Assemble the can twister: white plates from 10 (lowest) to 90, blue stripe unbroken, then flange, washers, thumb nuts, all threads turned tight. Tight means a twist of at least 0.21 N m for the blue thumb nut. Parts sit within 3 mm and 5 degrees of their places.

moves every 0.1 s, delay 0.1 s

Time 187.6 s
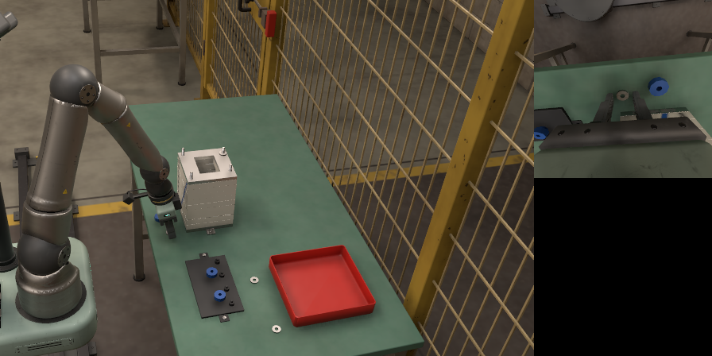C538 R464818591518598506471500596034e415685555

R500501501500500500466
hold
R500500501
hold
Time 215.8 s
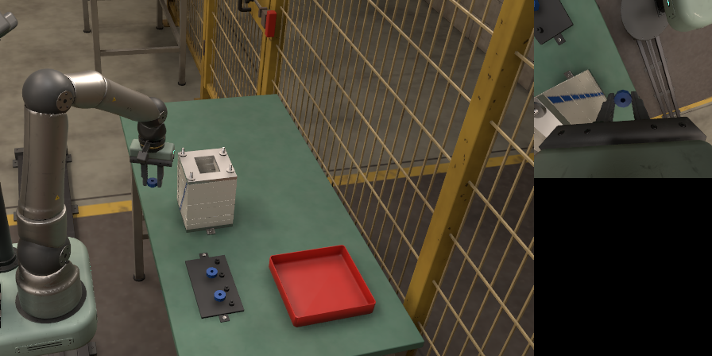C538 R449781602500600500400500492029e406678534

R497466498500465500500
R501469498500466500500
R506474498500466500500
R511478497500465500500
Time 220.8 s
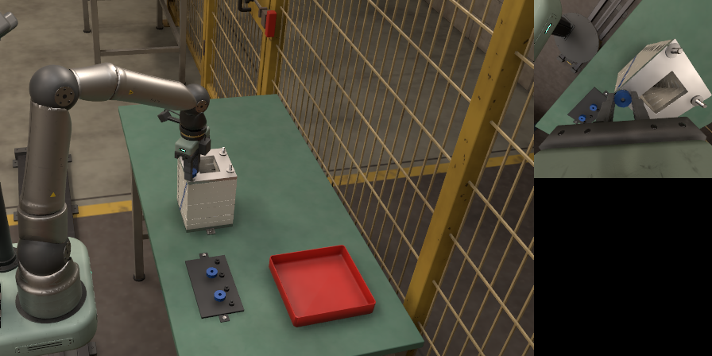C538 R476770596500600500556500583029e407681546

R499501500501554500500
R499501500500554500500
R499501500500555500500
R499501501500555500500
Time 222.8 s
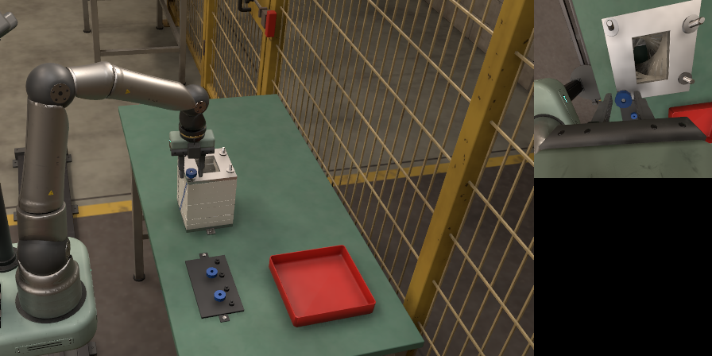C538 R476770596500600500591500541039e406681547

R500500500500448500500
R500500500500448500500
R501500499500449500500
R500500500500449500500
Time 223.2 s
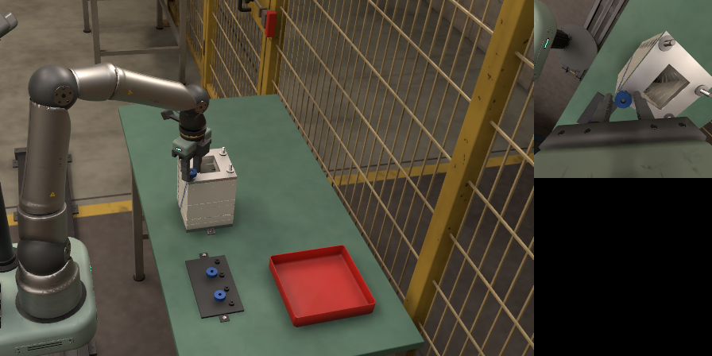C538 R476770596500600500534500594039e408681545

R500500501500448500500
R500500500500448500500
R500500500500448500500
R500500500500448500500
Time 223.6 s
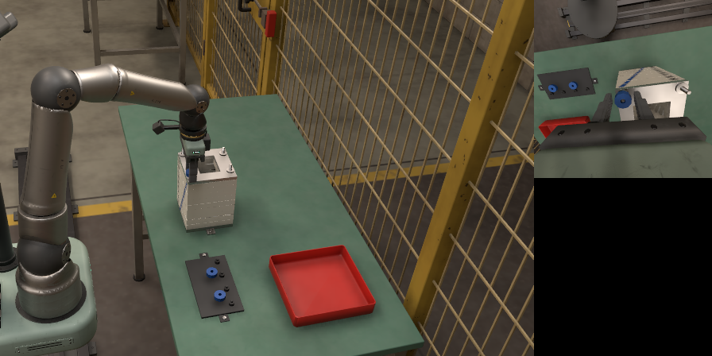C538 R476770596500600500456500590039e409680543

R500500500500449500500
R500500500500449500500e500500500
R500500500500448500500
R500500500500448500500
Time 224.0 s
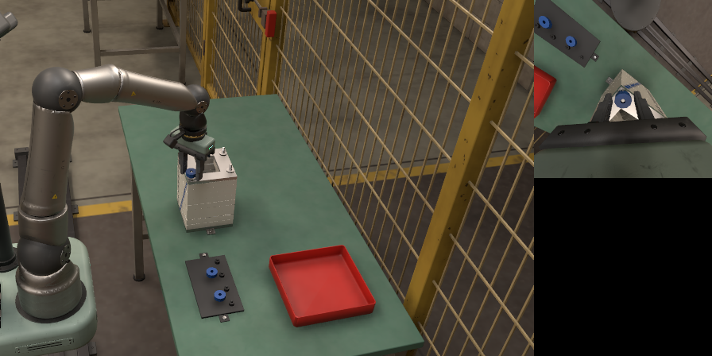C538 R476770596500600500405500531039e410680543

R500500500500449500500
R500500500500448500500
R500500500500448500500
R500500500500448500500
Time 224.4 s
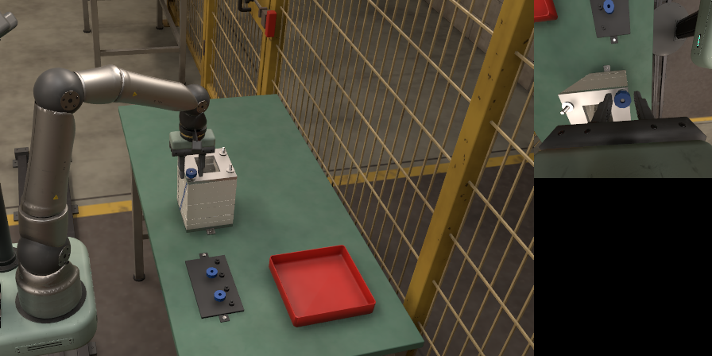C538 R476770596500600500411499454039e411680541

R500500500501448500500
R500500500501448500500
R500500500500452499500
R500500500500471499500
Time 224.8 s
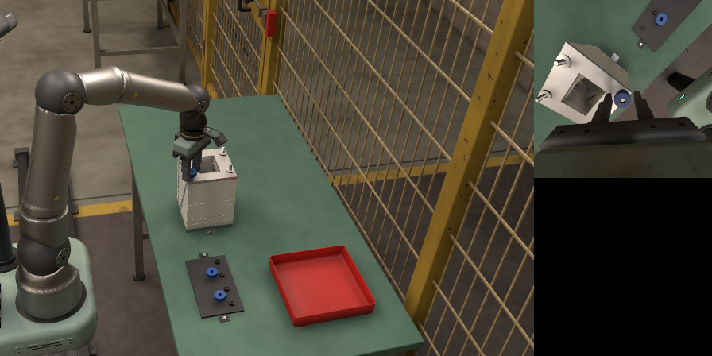C538 R476770596500600500470500405039e412680540

R500500500500491500500
hold
R500500500500500500461
R500500500
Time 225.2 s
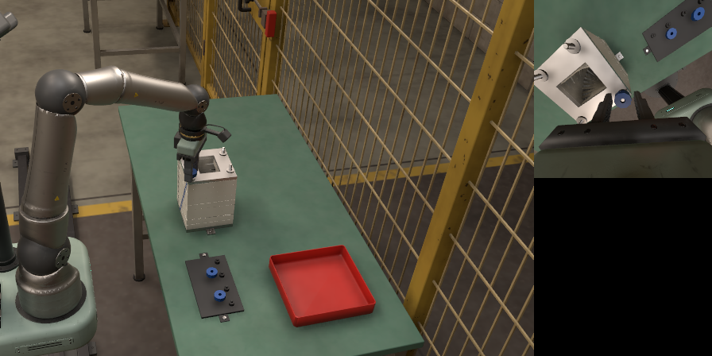C538 R476770596500600500478500402027e412680540

hold
hold
R500500500500504500500
R500500500500523500500e497500503
R500500500500542500500
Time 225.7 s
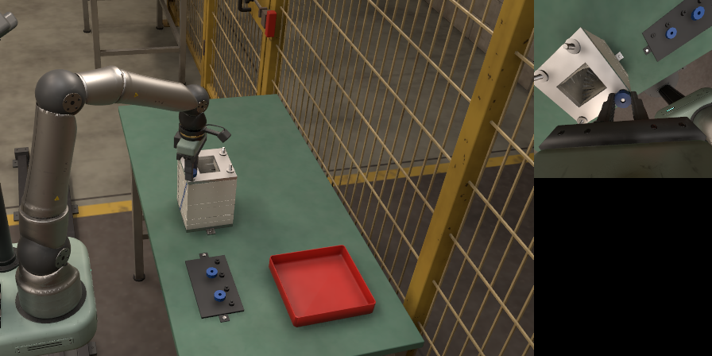C538 R476770596500600500471500404027e412680541

R500501499500551500500
R500501499500553500500
R500501499500553500500
R500501499500552500500
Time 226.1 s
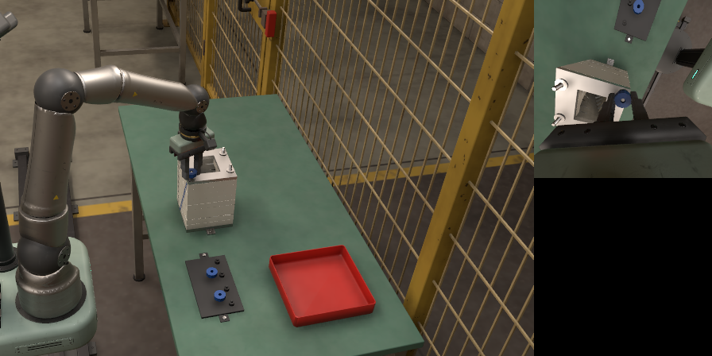C538 R476770596500600500412500452027e411680541

R500501499500552500500
R499501499500553500500e496501504
R499501499500553500500
R499501499500553500500
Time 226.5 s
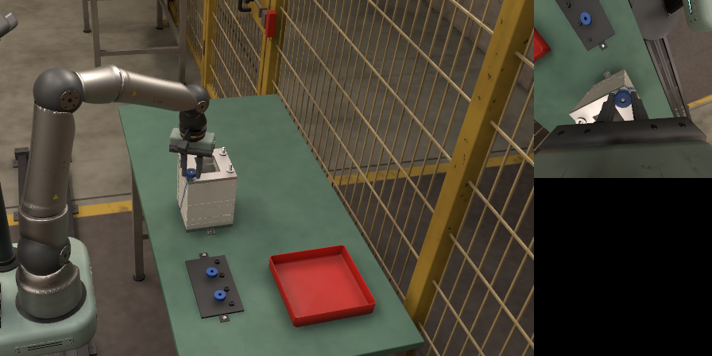C538 R476770596500600500405500531027e410680543

R499501499500552500500
R499501499500552500500
R499501499500553500500
R499501499500553500500e496500505
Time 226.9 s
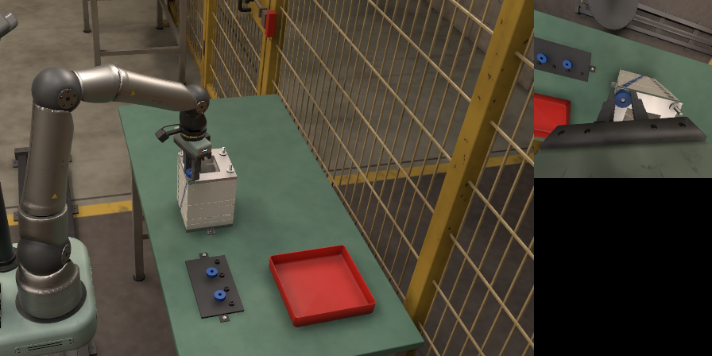C538 R476770596500600500457500590027e409681543

R499501499500553500500
R499501500500553500500
R499501500500552500500
R499501500500552501500
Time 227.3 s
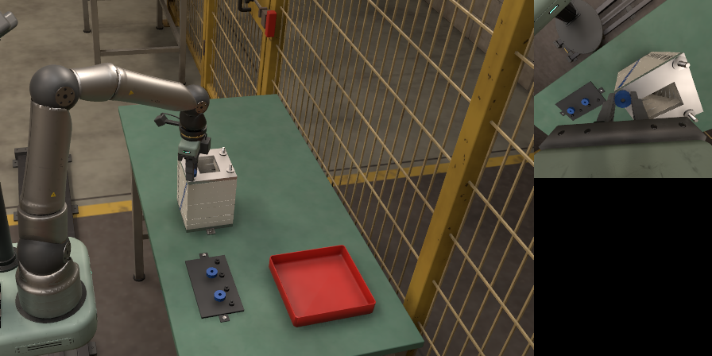C538 R476771596500600500536500593027e408681545

R499501500500553501500e494502507
R499501500500553500500
R499501500500552500500
R499501500500552500500
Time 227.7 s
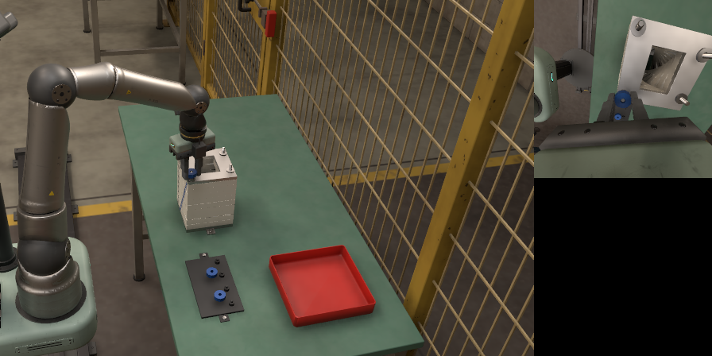C538 R476771596500600500592500538027e405681548

R499501500500553500500e492503511
R499501500500553500500
R499501500500552500500
R500501500500549500500
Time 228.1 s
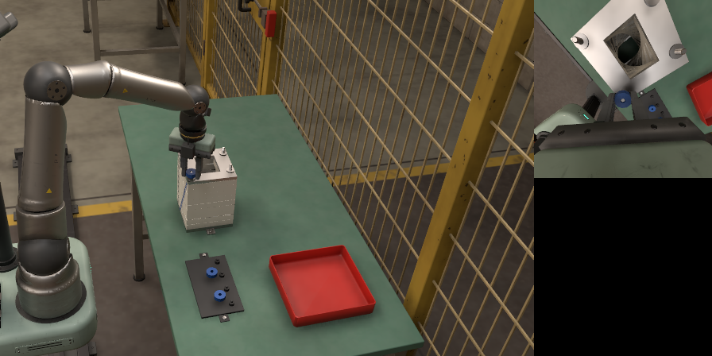C538 R476771596500600500591500459027e402683553

R500501500500530500500
R500501500500510500500
hold
hold
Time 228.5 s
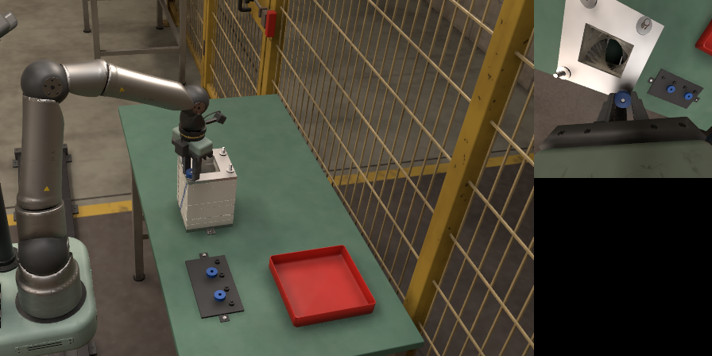C538 R476771596500600500570500429027e400684555

R500500500500497500512
R500500500500490500500
R500500500500472500500
R500500500500455500500
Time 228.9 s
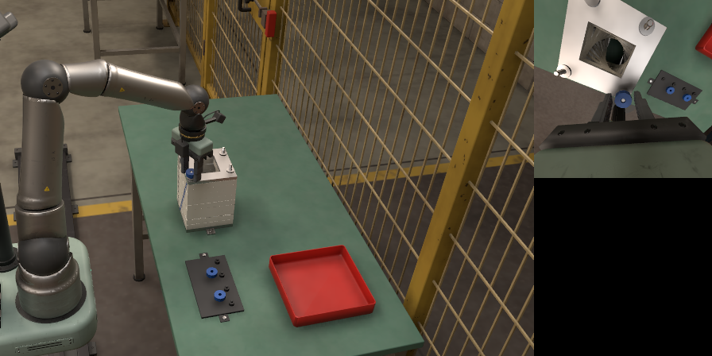C538 R476771596500600500579500438039e402683553

R500500500500448500500
R500500500500446500500
R500500500500446500500
R500500500500446500500
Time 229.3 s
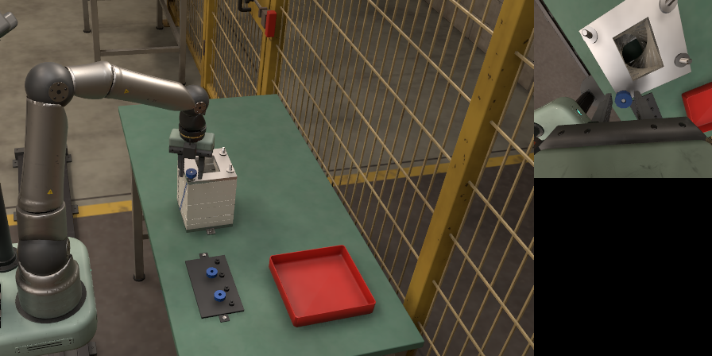C538 R476771596500600500599500514039e405681548

R500500500500446500500e504499496
R500500500500446501500
R500500500500445500500
R500500500500446500500
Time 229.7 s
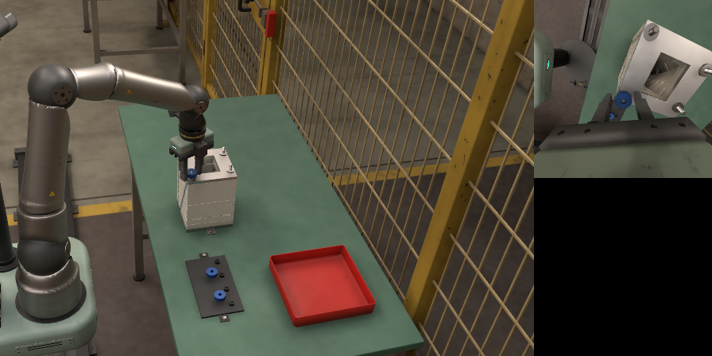C538 R476771596500600500556500583039e407681545

R500500500500446500500
R500500500500446500500
R500500499500446500500
R500500500500446500500
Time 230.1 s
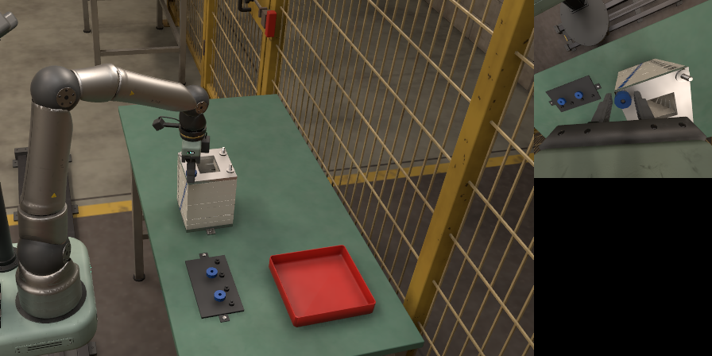C538 R476771596500600500476500597039e409680543

R500500501500446500500
R500500500500446500500e501500500
R500500500500446500500
R500500500500445500500
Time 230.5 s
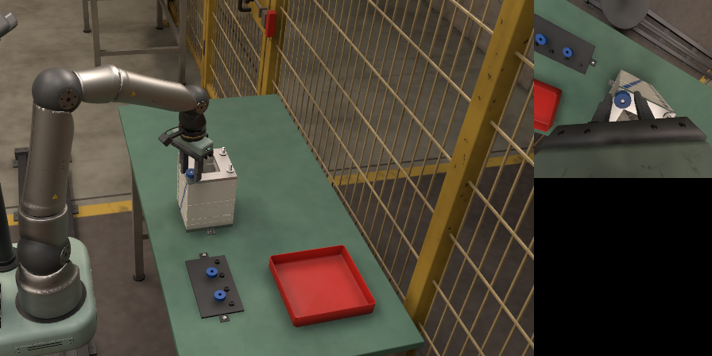C538 R476771596500600500412500548039e410680542

R501500500500446500500
R500500500500446500500
R499500500500446500500
R500500500500446500500
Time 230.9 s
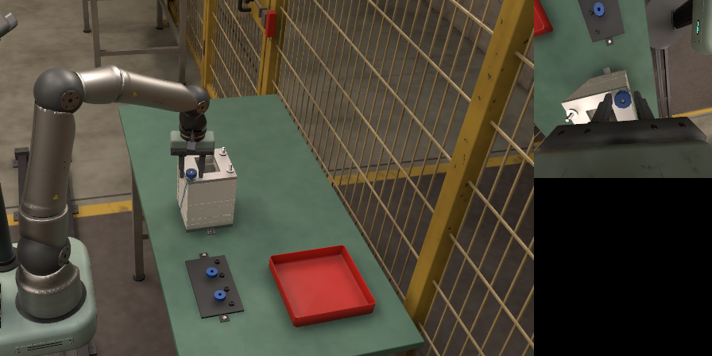C538 R476771596500600500406500466039e411680541

R500500500500446500500
R500500500500445500500
R500500500500445500500
R500500500501450500461e499500500
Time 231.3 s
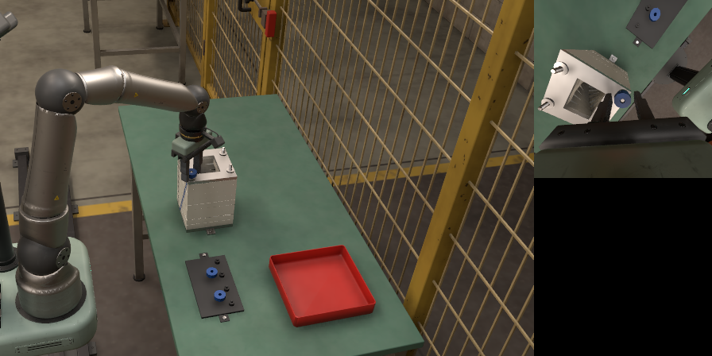C538 R476771596500600500463500407039e412680540

R500500500501472500500
R500500500500499500500
R500500500500526500500
R500500500500545500500
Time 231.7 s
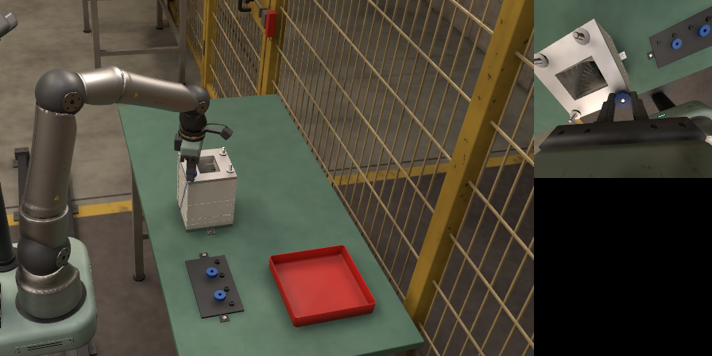C538 R476771596500600500488500401027e412680541

R500500500499553500500
R500500499499555500500
R500500499499554500500
R500500499500554500500
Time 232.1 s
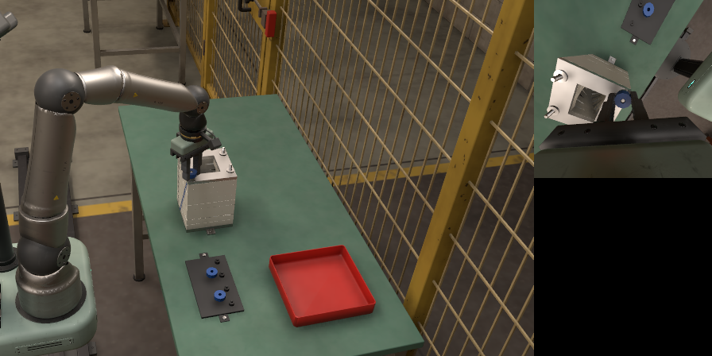C538 R476771596500600500420500440027e411680541

R500500499500555500500
R499500499500554501500e496501505
R499500499500554501500
R499500499500554501500
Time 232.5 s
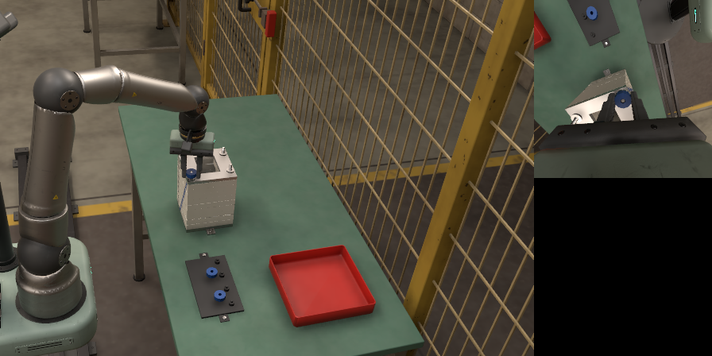C538 R476771596500600500402500519027e410680542

R499500499500555501500
R499500499500555501500
R499500499500554501500
R499500499500554501500
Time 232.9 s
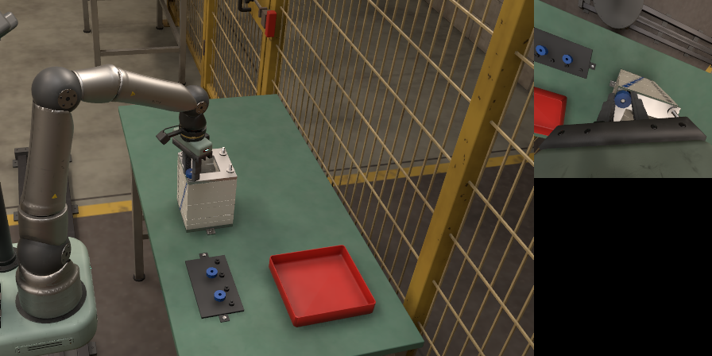C538 R476771596501600500449500586027e409680543

R499500500500554501500
R499500500500554501500e495501506
R499500500500554501500
R499500500500554500500
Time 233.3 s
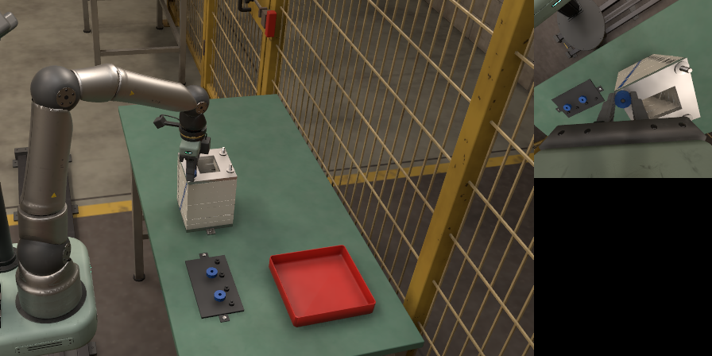C538 R476771596500600500530500596027e408681546

R499500500500555500500
R499500500500555500500e494501507
R499500500500554500500
R499500500500554500500
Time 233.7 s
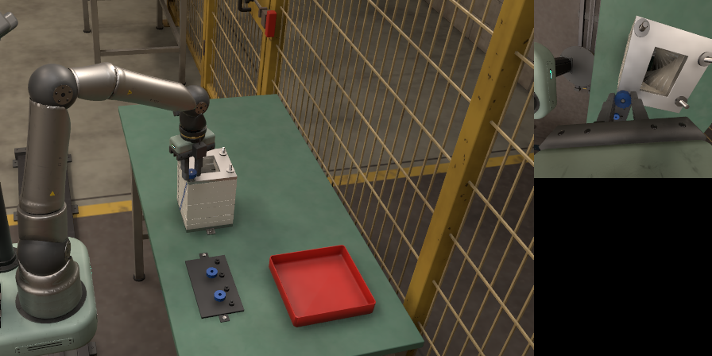C538 R476771596500600500591500541027e405681548

R499500500500554500500
R499500500500554500500e491503511
R499500500500554500500
R499500500500551500500
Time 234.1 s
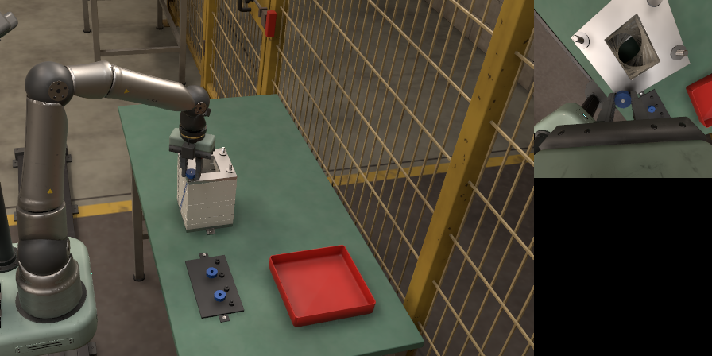C538 R476771596500600500592500460027e402683553

R500500500500531500500
R500500500500510500500
hold
hold
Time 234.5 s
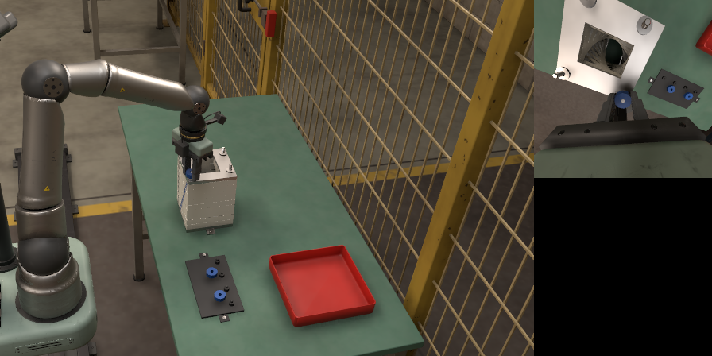C538 R476771596500600500570500429027e401683555

R500500500500497500512
R500500500500491500500
R500500500500473500500
R500500500500455500500
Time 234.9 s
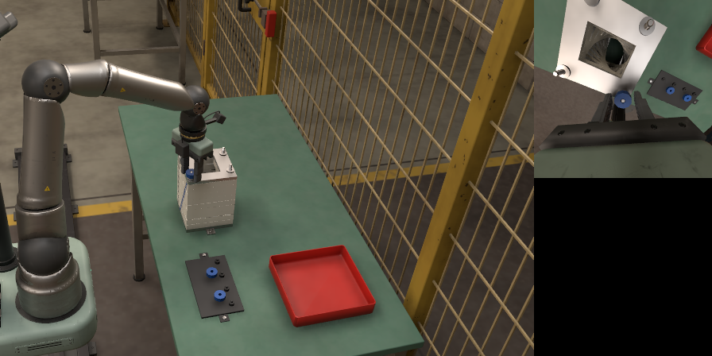C538 R476771596500600500578500438039e402683553

R500500499501447500500
R500500500501446500500
R500500500500446500500
R500499500500446500500e504499495
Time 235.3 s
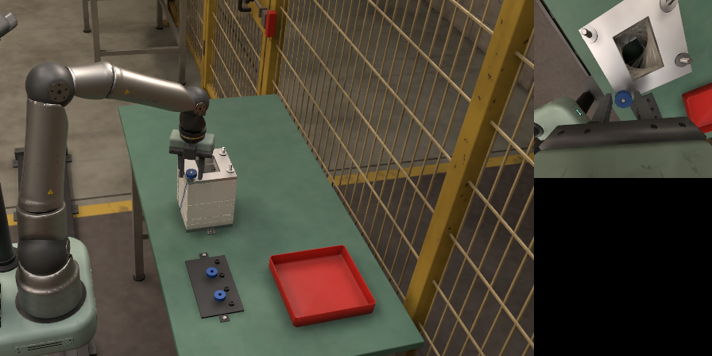C538 R476771596500600500599500514039e406681548

R500499500500446500500
R500500500500446500500
R500500500500446500500
R500500500500446500500
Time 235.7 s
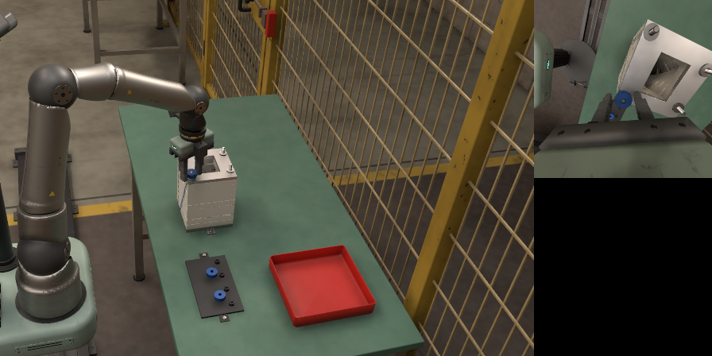C538 R476771596500600500556500583039e408681545

R500500500500446500500
R500500500500446500500
R500500500500445500500
R500500500500446500500
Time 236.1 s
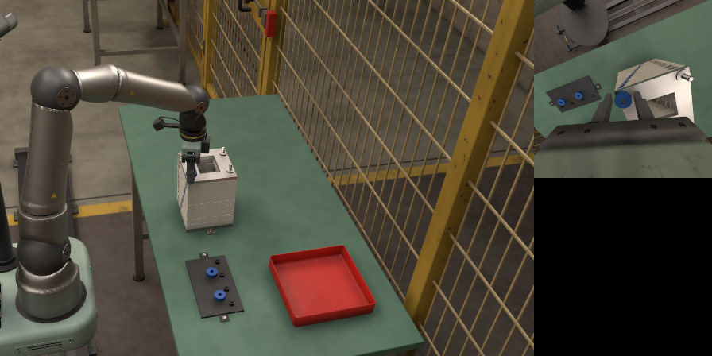C538 R476771596500600500476500597039e409680543

R500500500500446500500
R500500500500446500500e500500500
R500500500500446500500
R500500500500446500500
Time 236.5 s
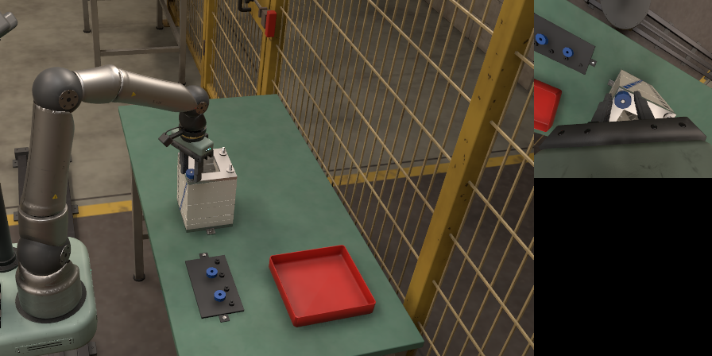C538 R476771596500600500412500547039e410680543

R501500500500446500500
R500500500500446500500
R499500500500446500500
R500500500500445500500
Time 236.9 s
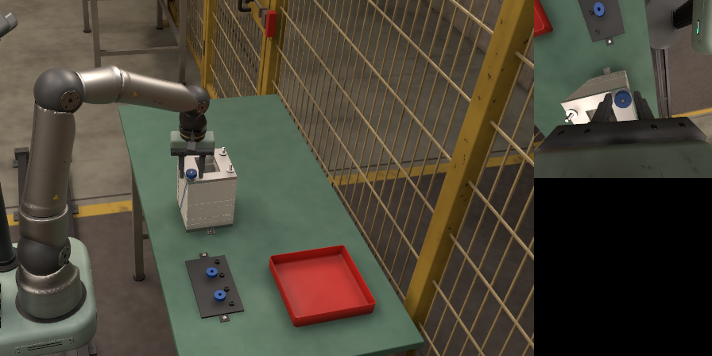C538 R476771596500600500406500466039e411680541

R500500500500446500500
R500500500500446500500
R500500500501446500500
R500500500501450500461
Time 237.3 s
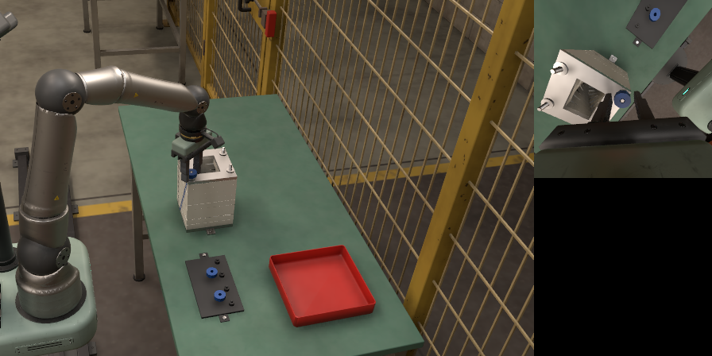C538 R476771596500600500462500407039e412680540

R500500500500472500500
R500500500500498500500
R500501500500525500500e496500503
R500501500500546500500
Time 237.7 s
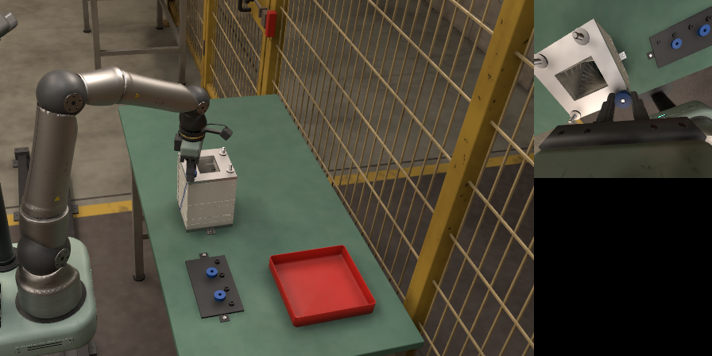C538 R476771596500600500488500401028e412680540

R500501500500554500500
R500501499500555500500
R500501499500554500500
R500501499500554500500
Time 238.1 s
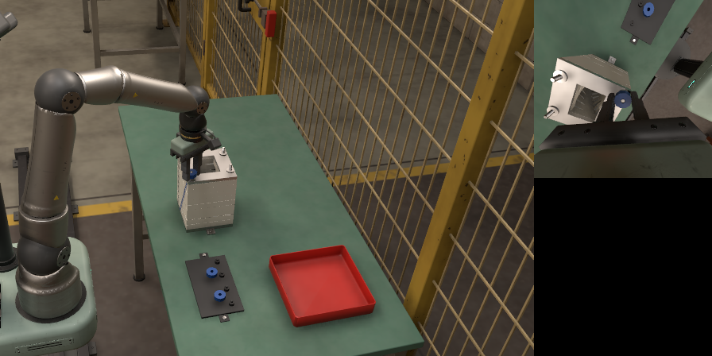C538 R476771596500600500420500440028e411680541

R500501499500555500500
R499501499500554501500
R499501499500554501500e496501506
R499501499500555501500
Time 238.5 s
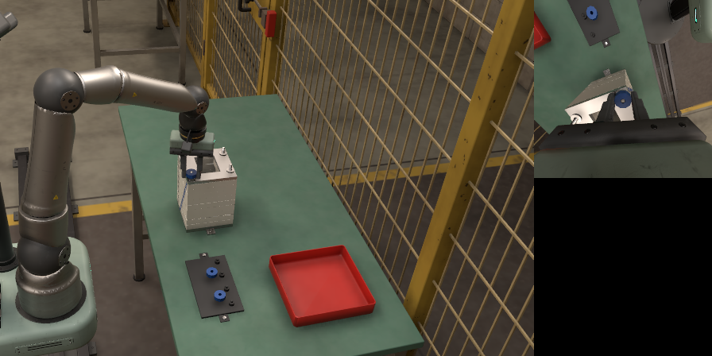C538 R476771596500600501402500519028e410680542

R499501499500555501500
R499501499500554501500
R499501499500554501500
R499501499500554501500
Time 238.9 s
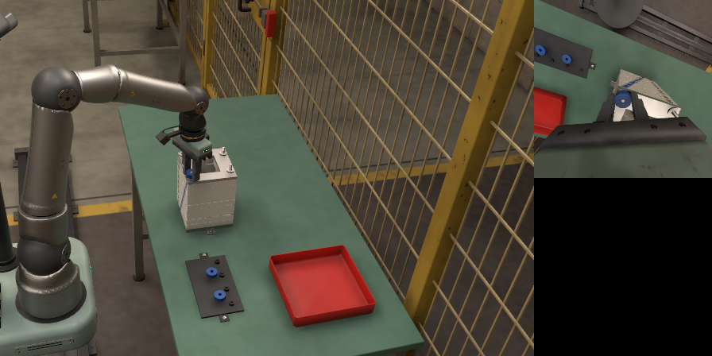C538 R476771596501600500449500586028e409680544

R499501500500554501500
R499501500500555501500
R499501500500555500500e495501506
R499501500500554500500
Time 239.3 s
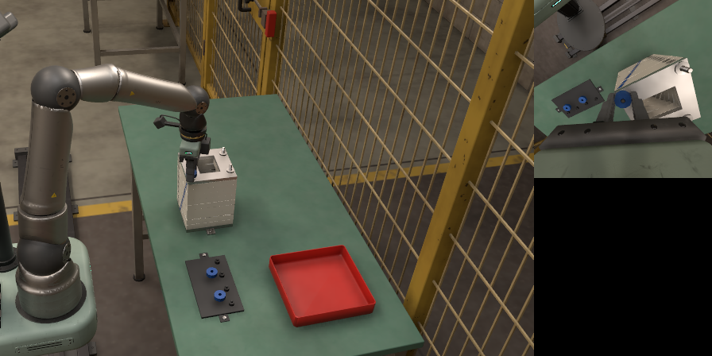C538 R476771596500600500530500595028e408681546

R499501500500554500500
R499501500500554500500
R499501500500554500500e494502508
R499501500500554500500
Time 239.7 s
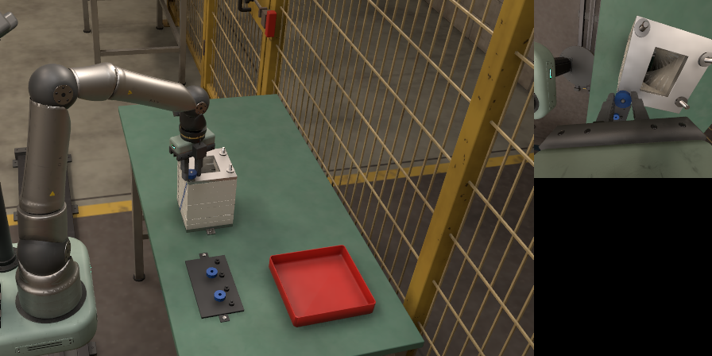C538 R476771596500600500591500542028e406681548

R499501500500554500500
R499501500500555500500
R499501500500555500500e490504513
R499501500500550500500
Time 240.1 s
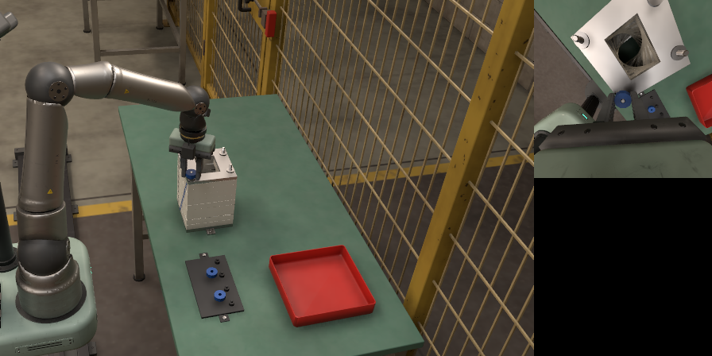C538 R476771596500600500592500460028e402683553

R500501500500531500500
hold
hold
hold
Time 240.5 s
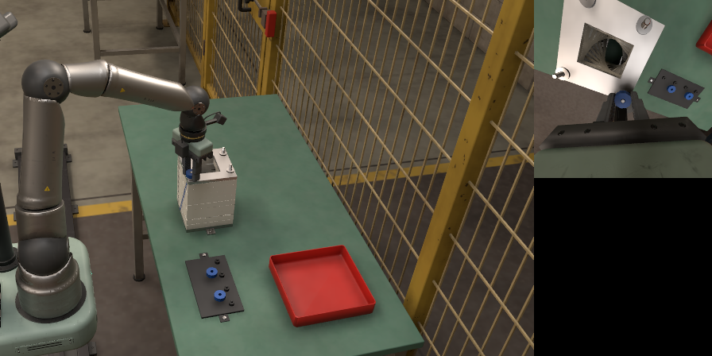C538 R476771596500600500570500429028e401683555

R500501500500497500511
R500500500500491500500
R500500500500473500500
R500500500500456500500
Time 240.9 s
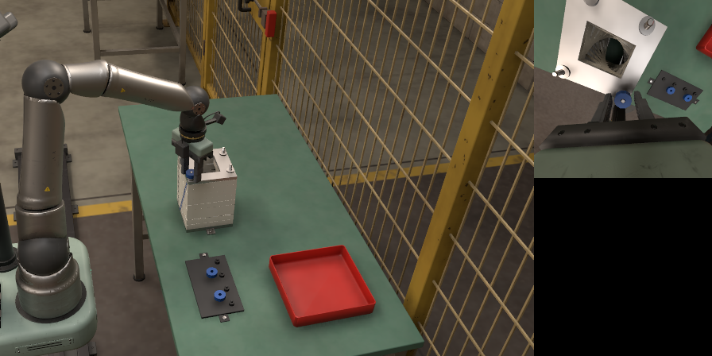C538 R476771596500600500578500438039e402683553

R500500500500450500500
R500500500500449500500
R500500500500448500500
R500500500500448500500
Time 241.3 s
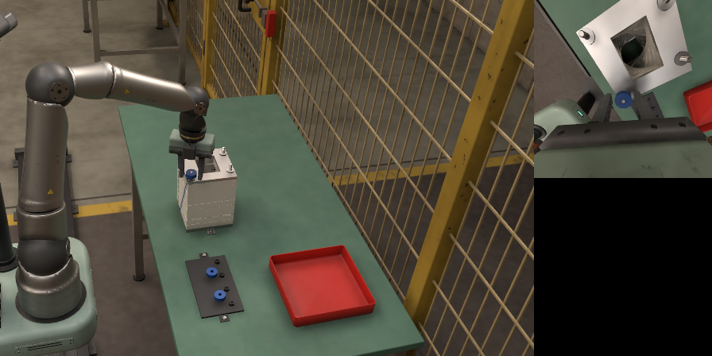C538 R476771596500600500600500510039e406681548

R500500500500448500500
R500500500500449500500e503499496
R500500500500449500500
R500500500500448501500
